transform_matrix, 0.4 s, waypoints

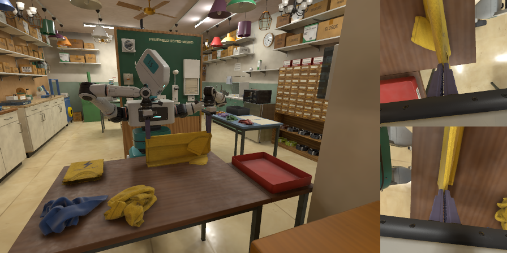R 344 -77 981, 0 0 -100, 100 -4 0, 4. L 358 317 982, 0 1 -100, -100 4 0, 3. Base. Camera 1429 -247 1306, -90 36 -24, 37 93 0
right matrix: 0.035 0.999 0.000 0.344 0.999 -0.035 0.003 -0.077 0.003 0.000 -1.000 0.981; gripper: 0.004
left matrix: -0.041 -0.999 0.003 0.358 -0.999 0.041 0.006 0.317 -0.006 -0.002 -1.000 0.982; gripper: 0.003
base: 0.000 0.000 0.000

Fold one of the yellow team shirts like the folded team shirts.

right matrix: 0.034 0.999 0.004 0.328 0.999 -0.034 -0.002 -0.076 -0.002 0.004 -1.000 0.974; gripper: 0.000
left matrix: -0.041 -0.999 0.010 0.342 -0.999 0.041 -0.001 0.318 0.000 -0.010 -1.000 0.974; gripper: 0.000
